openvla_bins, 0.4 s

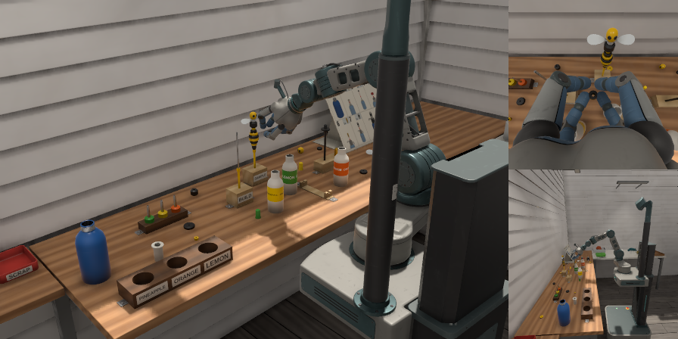R 50 -140 1772, -49 36 79, 85 42 33, 21, tips 0 -18 156, 16 0 155, 0 21 157, -22 0 157. Base. Camera 859, -3 -91 -41

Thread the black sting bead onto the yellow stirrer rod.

74 103 93 128 128 128 10 128 128 128 128 128 128 128 128 128 128 128 128 128 128 128
